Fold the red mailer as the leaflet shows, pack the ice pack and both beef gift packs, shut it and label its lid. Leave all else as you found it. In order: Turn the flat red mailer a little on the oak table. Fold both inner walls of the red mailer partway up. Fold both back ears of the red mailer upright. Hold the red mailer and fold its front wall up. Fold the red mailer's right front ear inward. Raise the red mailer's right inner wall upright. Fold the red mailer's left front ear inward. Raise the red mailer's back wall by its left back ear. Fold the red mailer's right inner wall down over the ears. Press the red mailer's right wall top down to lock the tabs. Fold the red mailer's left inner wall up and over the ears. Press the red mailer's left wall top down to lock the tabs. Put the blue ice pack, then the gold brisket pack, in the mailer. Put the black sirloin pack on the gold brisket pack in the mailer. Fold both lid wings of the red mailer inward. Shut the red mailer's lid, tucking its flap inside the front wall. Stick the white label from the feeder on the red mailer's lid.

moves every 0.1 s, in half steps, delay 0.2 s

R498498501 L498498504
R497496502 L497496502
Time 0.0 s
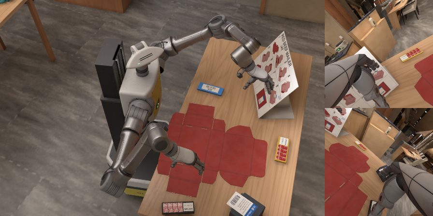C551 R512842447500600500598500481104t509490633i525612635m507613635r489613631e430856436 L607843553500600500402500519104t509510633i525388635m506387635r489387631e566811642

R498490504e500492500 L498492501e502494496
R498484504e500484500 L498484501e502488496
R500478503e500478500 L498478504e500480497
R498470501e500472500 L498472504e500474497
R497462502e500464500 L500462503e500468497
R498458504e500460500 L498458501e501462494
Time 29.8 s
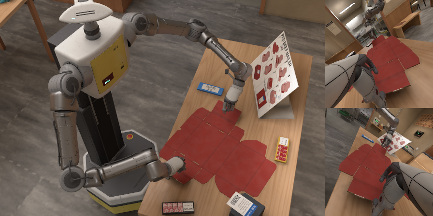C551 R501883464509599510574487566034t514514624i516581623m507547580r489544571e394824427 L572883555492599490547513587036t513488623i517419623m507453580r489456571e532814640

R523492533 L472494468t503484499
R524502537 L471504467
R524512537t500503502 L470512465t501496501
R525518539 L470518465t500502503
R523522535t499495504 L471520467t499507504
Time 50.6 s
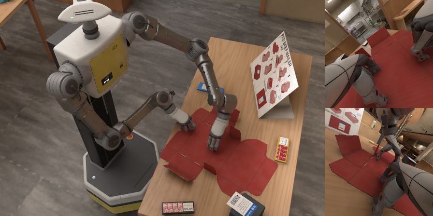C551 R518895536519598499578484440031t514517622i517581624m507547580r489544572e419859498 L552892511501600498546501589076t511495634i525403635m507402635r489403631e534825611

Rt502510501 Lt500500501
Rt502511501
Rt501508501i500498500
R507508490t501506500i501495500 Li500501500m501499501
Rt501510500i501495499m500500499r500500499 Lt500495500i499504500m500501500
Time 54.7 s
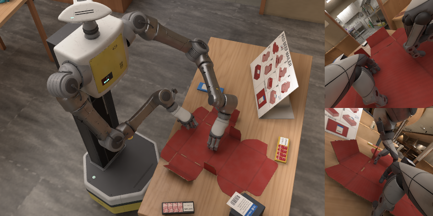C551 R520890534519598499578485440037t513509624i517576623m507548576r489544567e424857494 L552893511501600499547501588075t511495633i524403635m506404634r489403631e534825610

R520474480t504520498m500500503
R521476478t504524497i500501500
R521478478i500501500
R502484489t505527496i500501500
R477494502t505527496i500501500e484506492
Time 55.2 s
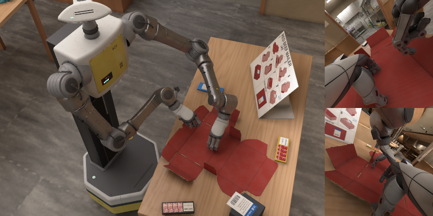C551 R523883532518598500578485440041t512506623i517580624m507547580r489543571e427855494 L552893511501600499547501588075t511495633i524403635m506404634r489403631e534825610

R456510500t504521496e466514487
R444520494t499496502e451518483
R445534485t498487503e447518477
R454544477t498487503e449514473
R459550470e450510472
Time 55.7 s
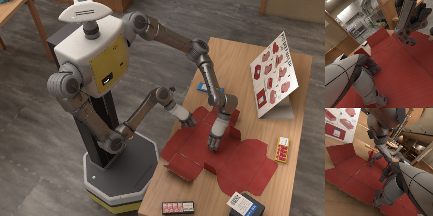C551 R516882531519598499578484440015t517533619i517581624m507547580r489543571e421858491 L552893511500600499547501588075t511495633i525403635m506404634r489403631e534825611

R465548471e454506474
R479532481e473504483
hold
hold
hold
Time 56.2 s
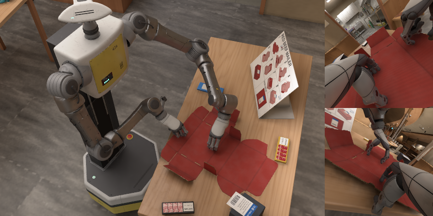C551 R506894525519598499578484440028t515520622i517581624m507547580r489543571e409860485 L552893511500600499547501588075t511496633i525403635m506404634r489403631e534825611

R500500500
hold
hold
R500500500
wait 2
R505500494503502483500
R511498487506504471500
R513486483506502474500
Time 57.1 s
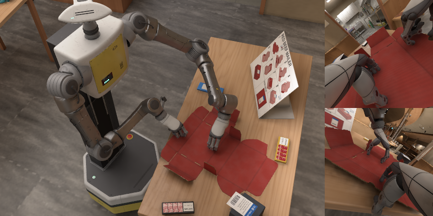C551 R506894525519598499578484440028t515520622i517581624m507547580r489543571e409860485 L552893511500600499547501588075t511495633i525403635m506404634r489403631e534825611

R517472483506500484500
R523464481503500493500
R528462480t500501500i500498500e524490485
R531464475503500505500i500499500e530486481
R534470468507498510500t501508499i501494499m500500499r500500499e534486478
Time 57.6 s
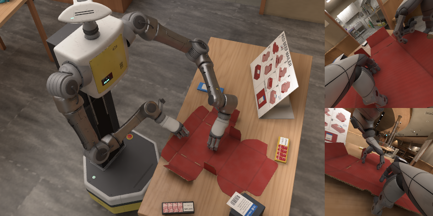C551 R510888521536593502574473438029t514519622i517581624m507547580r489543571e406860480 L552893511500600499547501588075t511495633i525403635m506404634r489403631e534825611

R536478462509496513500t502518497i502487496m500500496r500500497e531484475
R536486454509496513500t502520496i502486495r500500497e529482472
R535494453509496513500t502523494i503486494m500500497r500500497e526480471
R533504454508496511500t501518494i502490496m500500497r500500497e525482473
R533514457t501518495i501490498m500500497r500500497e518486477
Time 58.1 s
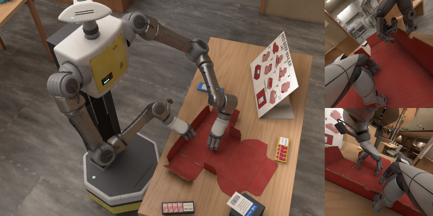C551 R519882513528595509577483438015t516526621i519568620m507547577r489543569e414856475 L552893511500600499547501588075t511495633i525403635m506404634r489403631e534825610

R531522461t498492504i497512507m500500502r500500504e513490483
R525524473t497486505m500501504e509494491
R519524482t497483505e508496497
R509524489t497487504m500500502e503500500
R501520494t498489504m500500502e498502501
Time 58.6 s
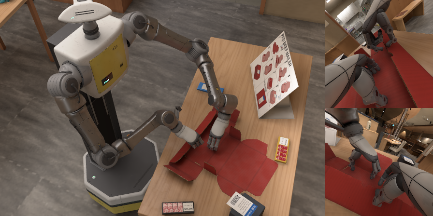C551 R527884504524596513579489439008t517534620i518569623m507547576r489543570e419852470 L552893511501600499547501588075t511495633i525403635m506404634r489403631e534825611

Rt498490505
Rt498490505m500499502
R498520497t498490505
Rt498489506
hold
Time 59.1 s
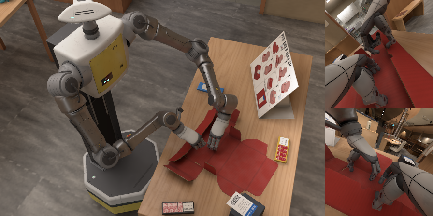C551 R528885503524596513579489439014t516530620i517573624m507547580r489543571e420852469 L552893511501600499547501588075t511495633i525403635m506404634r489403631e534825610

hold
Rt497488506
hold
hold
hold
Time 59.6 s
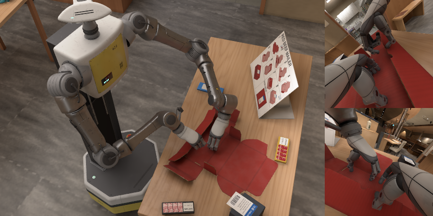C551 R528885503524596514579489439014t516530621i517573624m507547580r489543571e420852469 L552893511501600499547501588075t511495633i524403635m506404634r489403631e534825610

Rt497487505
hold
hold
Rt497486505
hold
hold
hold
hold
Rt497485505
hold
hold
hold
hold
Rt497485505
Rt497484505
hold
hold
hold
hold
hold
hold
Rt497484505
hold
hold
hold
Rt497483505
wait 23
Rt497484506
hold
hold
Rt497484505
hold
hold
hold
hold
hold
hold
hold
hold
hold
hold
hold
hold
Rt497484504
hold
hold
hold
hold
hold
hold
hold
Rt497484505
hold
hold
hold
hold
hold
hold
hold
hold
hold
hold
hold
hold
R493522500
R483508510
R471496521t497482504i500502500
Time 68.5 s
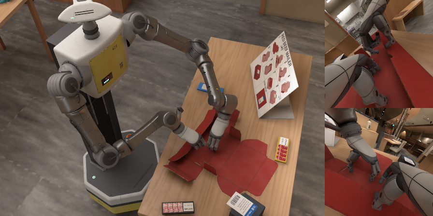C551 R529884502524596514579489439014t516529622i517573624m507547580r489543571e420852469 L552893511501600499547501588075t511495633i525403635m506404634r489403631e534825610

R469480532498502497500t499495501
R466482539497502495500t499498499i500498499e486510518
R466490542494502492500t501509497i501493498m500500498r500500499
R466496534493502490500t501512497i500496498m500500497r500500497
R463492510495502493500t501511498i500498499m500500496r500500497
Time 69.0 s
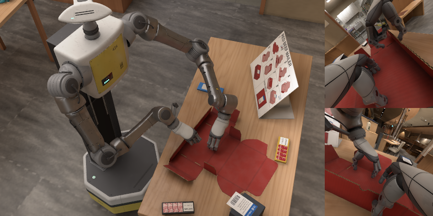C551 R522882509525596512578487439033t513511626i517574623m507547580r489543571e416854472 L552893511500600499547501588075t511495633i525403635m506404634r489403631e534825611

R462488488t500501498i499508502m500500502r500500502
R477490485500500500500t500500499
Rt500501499
Rt501503500
hold
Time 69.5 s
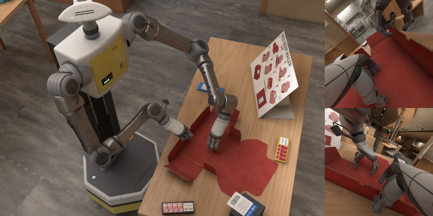C551 R513879511530595508576481438024t515521623i517576624m507547580r489543571e409857473 L552893511500600499547501588075t511496633i525403635m506404634r489403631e534825611

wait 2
Rt500499500i500501501
Rt498494506i500509508m499501512r500499505
Rt496482511i502522511m498512534r499501525
Rt495472509i505529508m499544549r498529553
Rt496475504i506520503m500556539r498559552
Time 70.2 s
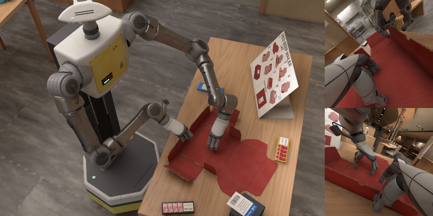C551 R513879511530595508576481438025t515522624i517581627m507546584r489543573e409857473 L552893511500600499547501588075t511495633i525403635m506404634r489403631e534825611

Ri505508501m501545517r500558529
Ri503504499m501523501r500551514
Rt500497499m501512500r501525498
Rr501511498
Rr501503499
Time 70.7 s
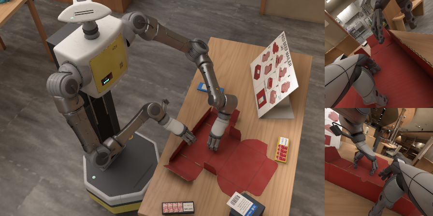C551 R513879511530595508576481438099t509492634i524609636m506606635r488604633e409857473 L552893511500600499547501588075t511496633i525404635m506405634r489403631e534825610

hold
Rr500499501
R494494495t501505501i501502499m500498500r500496501
R476470480501496504500t501509501i501499499m500494500r500493500e491492470
R456456465503490510500t502511501i501496499m500491500r500490500e480484448
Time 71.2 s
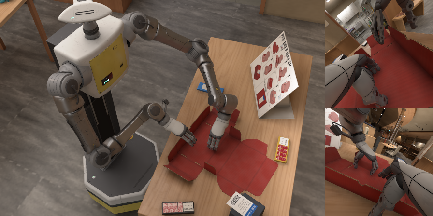C551 R513879511530595508576481438104t509490633i524608636m507613635r489614631e409857473 L552893511500600499547501588075t511495633i525403635m506404634r489403631e534825611

R434468456504482517500t502511500i500496498m500490500r500490500e460478433
R417488453508476521500t502510500i500496498m500490500r500490500e441474424
R412496452509474526500t502510500i500495499m500490500r500490500e436466421
R415498453509474526500t501505500i500493500m500489500r500490500e437458422
R416498454509474526500t501504500i500491500m500495500r500495500e440450423
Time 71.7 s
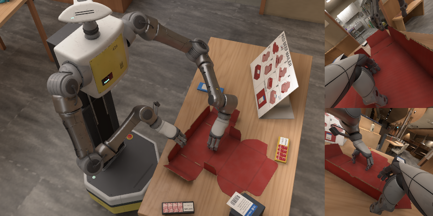C551 R499872502518597514585492447078t511506634i525600635m507600635r489600631e400852459 L552893511500600499547501588075t511495633i525403635m506404634r489403631e534825611

R425508460507476524500t500503500i500495500m500495500r500496500
R450532472504484517500i500495500
R478550479503492508500t500504500i500498500
R510552483500502503500t500499500i500499500
R537542483496508498500t500499500i500499500
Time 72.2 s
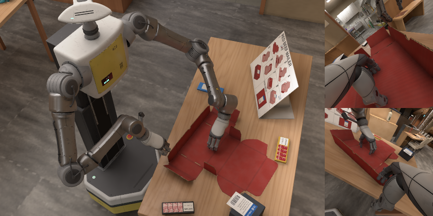C551 R478875492495597522593512466061t512513634i525591635m507589636r489590631e384842442 L552893511500600499547501588075t511496633i525404635m506405634r489403631e534825611

R558528485494514495500t500499500
R570518492494516495500m500501500
R575518505494516495500e563522533
R572520522493516493500e565526542
R565522542494516495500m500502500e562532556
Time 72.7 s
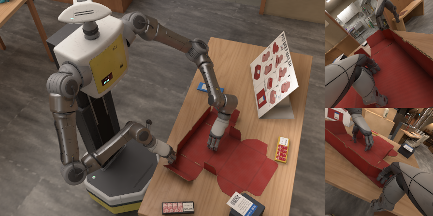C551 R488884488498598520591510459059t512513634i525589635m506587635r489589631e389846447 L552893511500600499547501588075t511496633i525404635m506405634r489403631e534825611

R557524560493516497500i502507500m500501500e560532567
R540514573494516495500e548530574
R523508577494514495500i502503500e537528572
R512504568495510496500e527522559
R507502551
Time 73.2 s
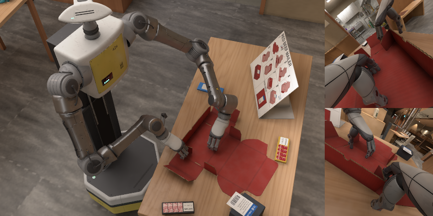C551 R504889499506599513583502444060t512513634i524590635m506589635r489589631e404853463 L552893511500600499547501588075t511496633i525404635m506405634r489403631e534825611

R503502528i500499500
R505498504i500498500
R518484484
R532472472i499498500
R534468468i499498500
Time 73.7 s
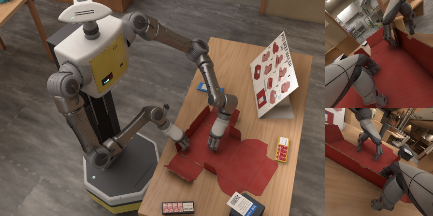C551 R506890510508599511580499441060t512513634i526591635m506589635r489589631e408857472 L552893511501600499547501588075t511496633i524403635m506405634r489403631e534825611

R531470471
R524476475e522486482
R516474481e517488483
R500454486m500499500e511490485
R487438485500496500500i500498500m500497500r500498500e504488478
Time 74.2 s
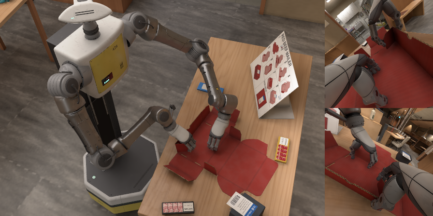C551 R514882502508599511581500441060t512513634i525588635m506589635r489589631e415853468 L552893511500600499547501588075t511496633i524403635m506405634r489403631e534825611

R485450476500484500500i500494500m500494500r500494500e493482459
R487472465500472500500t500499500i500491500m500492500r500491500
R491488460497466500500t500499500i500490500m500490500r500490500
R493494456497462500500i500489500m500489500r500489500
R494498457500462500500t501511499i500496499m500498499r500495500
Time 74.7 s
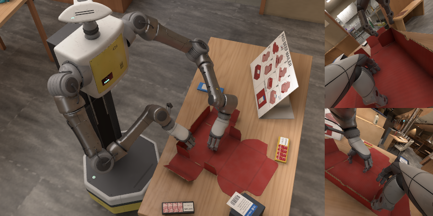C551 R512871497508599512587499450054t512513634i525583635m506583635r489583631e414849459 L552893511501600499547501588075t511495633i524403635m506404634r489403631e534825611

R494498457500462500500t500501500i500499500m500499500r500499500
R493498456499462498500t500502500i500498500m500497500r500498500
R493498456499462498500t500502500e475446434
R493498459499462498500t501507500
R493498459500462500500t502510500
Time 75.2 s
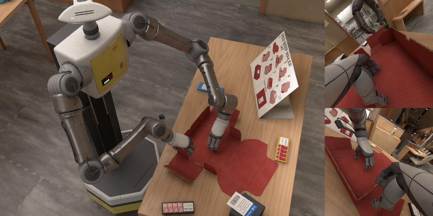C551 R510869485504599511599498484042t513516634i525574635m506575635r489575631e407838442 L552893511500600499547501588075t511496633i524403635m506405634r489403631e534825611

R494500460498462501500t501506500
R494500460497462500500t501505500
R493500463499462498500t501504500
R490502465500464497500t501510498i499495499m500497499
R487506468506466491500t500499500i500501500m500500501
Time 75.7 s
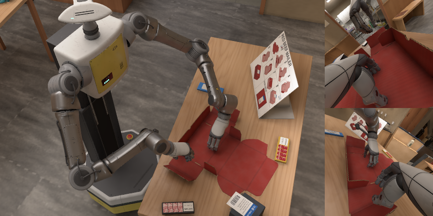C551 R507869474501600510598497520030t515526634i525572635m506572635r489572631e403823427 L552893511500600499547501588075t511496633i524404635m506405634r489403631e534825611

R483506470508468484500t500499500i500501500m500501500
R482508468510472480500t500506499i500497499m500499499
R480512468513472476500t500500501i500500501m500501500
R478514469513472476500t500502500i500500501m500499500
R477514472511472477500t499497501i500503501m500501501
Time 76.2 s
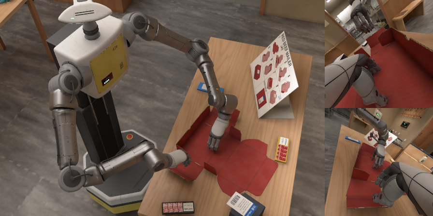C551 R504870466508598515586485549024t515531633i525570635m506571635r489572631e397810418 L552893511500600499547501588075t511496633i524404635m506405634r489403631e534825611

R480512475512472479500
R481512477512472479500m500501500
R481512477512470479500t500499500
R483512480510474480500
R490506490506484488500
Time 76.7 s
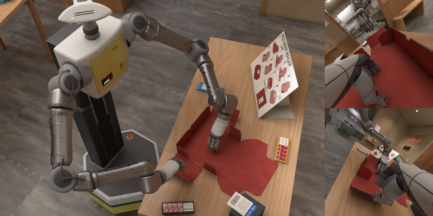C551 R498873458524592530565462566025t515530634i525572636m506571635r489572631e391808417 L552893511500600499547501588075t511496633i524404635m506405634r489403631e534825611

R497504500503494498500
hold
hold
hold
hold
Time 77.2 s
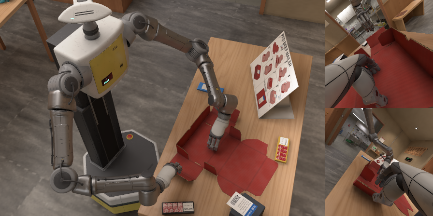C551 R496875456528588538552453571026t515530634i525572636m506572635r489572631e389815421 L552893511500600499547501588075t511496633i524404635m506405634r489403631e534825611

R502500503
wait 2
R510514510
R517530520t500501500i500497500m500499500r500498500
R516534523t501504500i500494500m500495500r500495500
R514530520i500494500r500495500
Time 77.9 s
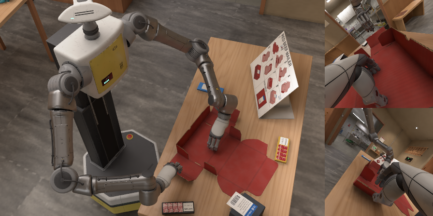C551 R497876456528588538552453571026t515530634i525572636m506572635r489572631e390816421 L552893511500600499547501588075t511496633i524404635m506405634r489403631e534825611

R512524516t501504500i500494500m500495500r500495500
R509518513t501503500i500494500m500495500r500495500
R508508511t501503500i500494499m500495500r500495500
R507500507t501503500i500494499m500495500r500495500
R507496507t501504500i500495500m500495500r500495500
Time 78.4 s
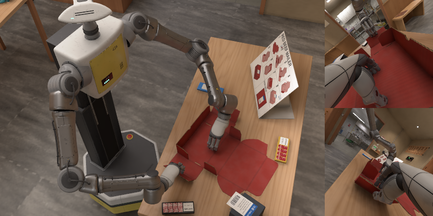C551 R500883461528588538552453571013t516535634i525563636m506565635r489565631e395821425 L552893511500600499547501588075t511496633i524404635m506405634r489403631e534825611

R506494508i500496500m500495500r500495500
Rt500499500i500497500m500495500r500495500
R502496503498500501500t500503499i500498499m500500499r500494500
R507482507490500507500t501513496i499494497m500498498
R512466513482500513500t502524491i497489495m500496497
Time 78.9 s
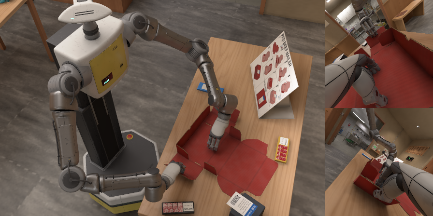C551 R501883463528588538552453571002t516538634i525556635m506557635r489557632e395821425 L552893511500600499547501588075t511496633i524404635m506405634r489403631e534825611

R516458518479500515500t503526489i497487494m500495497r500494497e533434467
R516458523479500515500t502525489i497485493m499494497r500492496e541434471
R517460524480500514500t502524489e544440479
R519462526482500516500t502524490r500493497e547450486
R521466529480500517500t502525490m500495498
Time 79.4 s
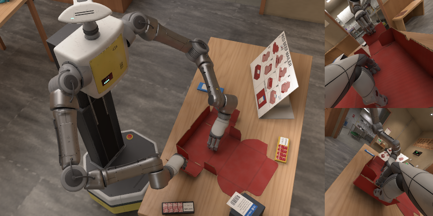C551 R504875466518595524556470577000t517541633i525555635m506556634r489555632e402808418 L552893511500600499547501588075t511496633i524404635m506405634r489403631e534825611

R522466531479502515500t502525490
R523468533480502514500t502525490i496486494
R524472534480500514500t502525489
R526476536479500515500t502525489
R528480536480502514500t502525489
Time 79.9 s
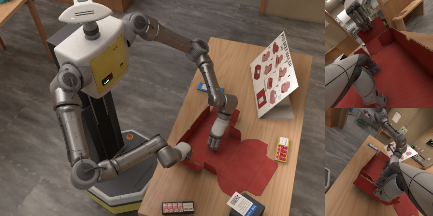C551 R509867473505600506559492580000t517541634i525555635m506555634r489555632e415798417 L552893511500600499547501588075t511496633i524404635m506405634r489403631e534825611

R530482538482502513500t502525489r500492496
R528486539484500512500t501519493i499489495m500496498r500494497
R527490537487500509500t500507498i500496498m500499499r500498499
R523492533493500505500t500499500i499500500m500501500r500501500
R506496508i499501500
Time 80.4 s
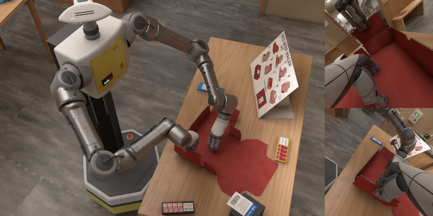C551 R515862482492599488558514580000t517541634i524555635m506555634r488555632e433793423 L552893511500600499547501588075t511496633i524404635m506405634r489403631e534825611

R486502480502500496500i499501500m500501500r500501500
R477508467507500495500t500500499i500501500m500501500r500501500
R476508466508500494500t500498499i500503500m500503500r500503500
R478510469508500494500t499494500i500509500m500508501r500507499
R481508474508500494500t499491500i501513500m500512501r500509499 L496528508
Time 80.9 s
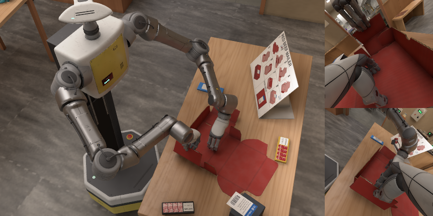C551 R515862482491599487558515580002t517538634i523557635m506557634r488557633e434793423 L552893511501600499547501588075t511496633i524403635m506405634r489403631e534825611

R483502476508500494500t498490500i501514500m500513500r500513500e464498484 L496518508t500499501i500499501m501498501r500499500
R483490476510500493500t498490500i501512500m500512500r500514500e463490482 L496502508t500501501i500497501m501496501r500497500
R481472477513500491500t498490500i501511500m500511500r500513500 L496474508t499503500i500496500m501495501r500496500
R483458483515502490500t500499500i500501500m500501500r500502499 L494446509t500498500i501502500m500502501r500503500
R498470504510516493500t500499500i500501500m500501500r500502500 L493434517498490501500t501493500i500507500m500507500r500507500
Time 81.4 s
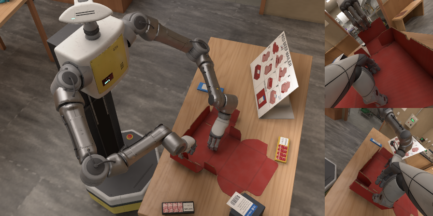C551 R511863475497600495559505581031t515526634i524573635m506573635r488572632e422793418 L552892511500600500547500588076t511495634i524402636m506403635r489402631e534824612

R515490528506530498500t499497500i500503500m500503500r500504500 L493444532500478503500t501495500i500510500m500510500r500510500
R527500542503536500500t499492500i500508500m500508500r500509500 L498458546498472504500t501496500i500504500m500505500r500505500
R533502543501538502500t498490500i500510500m500510500r500510500 L500468554496468505500t501496500i500504500m500504500r500504500
R534506544500538500500t498490500i500510500m500511500r500510500 L498474556496464505500t500501500i501500500m500501500
R534506547500538500500t498489500i500511500m500511500r500510500 L495474558496464505500t500490499i500506499m500504499
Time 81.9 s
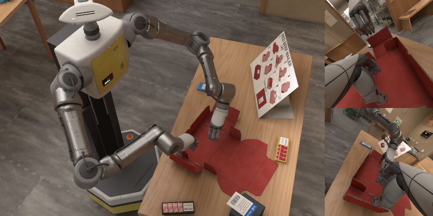C551 R512857478503600503573496568045t513519634i525581635m506581635r488581632e417796417 L551879518499600499535501594065t512491634i525409636m507410636r489409631e535820623

R530510550500538500500t498489500i500511500m500511500r500511500 L491474560496464505500t500499500i500501500m500501500
R530516550500538500500t498489500i500511500m500511500r500511500 L491476563498464504500t500495500i500503500m500502500
R530524550498538501500t499494500 L489482564499466506500t500502500i500499500m500499500
R529530548496538501500t500498500 L485488562502466506500
R530536552496536501500 L483492562506466508500
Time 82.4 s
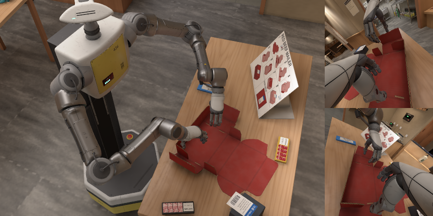C551 R522859490502600504592497539081t511502634i525599635m506599635r488599632e425812427 L550872534495600495502505600057t513485634i525412635m507413635r489411631e527819644

R530542555497536502500 L481496563508468511500
R528552553498536501500 L477500568509468513500
R527562547497530500500 L475504572511468512500
R515580531497518500500e512542558 L474504573511468512500
R504592512e495534538 L472502574511468512500
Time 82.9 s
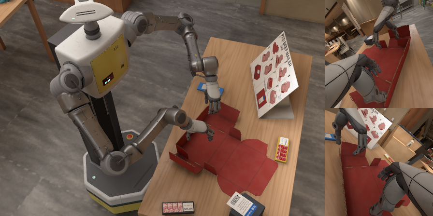C551 R530870503500600502600500506086t510500634i525602635m506602635r488602632e435828446 L546870551488599497470499595058t513486634i525412635m507412635r489411631e516817660

R498590501e485532528 L471502573511468512500
R497574500e489526525 L474502567510472510500
R497556500e491518519 L484502543506482508500
R497536500 L493500515502494503500
R494530499
